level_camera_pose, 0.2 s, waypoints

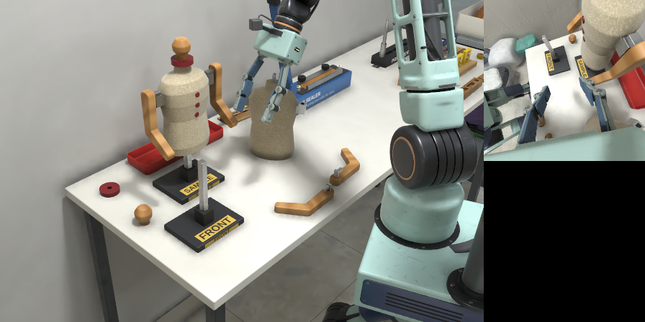R 32 590 1101, -37 83 -41, -71 3 70, 72. Camera 799, 0 55 83, 100 -1 0
R508647525463583459429503570072

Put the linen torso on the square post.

R512645537472590468429503570072
